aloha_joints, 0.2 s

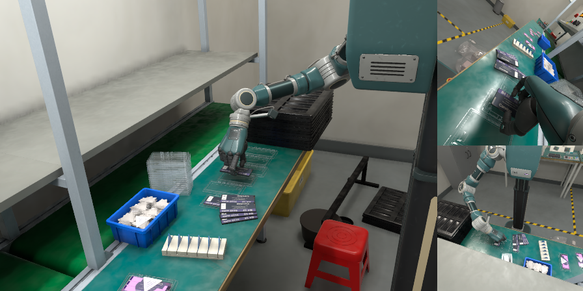R joints 31 39 -58 96 76 -60 -56, 422 -45 29, 0 0 -100, -4 100 0, 24, tips 17 20 107, 17 72 108, 6 45 63, -10 42 56, -22 42 51. Torso joints 753. Base. Camera 9 900 598, 41 -81 -42, -90 -42 -6
[0.538, 0.681, -1.006, 1.679, 1.335, -1.041, -0.972, 0.25, 0.017, 0.020, 0.107, 0.017, 0.072, 0.108, 0.006, 0.045, 0.063, -0.010, 0.042, 0.056, -0.022, 0.042, 0.051, 0.753, 0.000, 0.000, 0.000]

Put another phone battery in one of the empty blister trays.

[0.537, 0.678, -1.008, 1.673, 1.332, -1.039, -0.976, 0.09, 0.017, 0.026, 0.105, 0.018, 0.064, 0.105, 0.006, 0.045, 0.063, -0.010, 0.042, 0.056, -0.021, 0.041, 0.052, 0.753, 0.000, 0.000, 0.000]
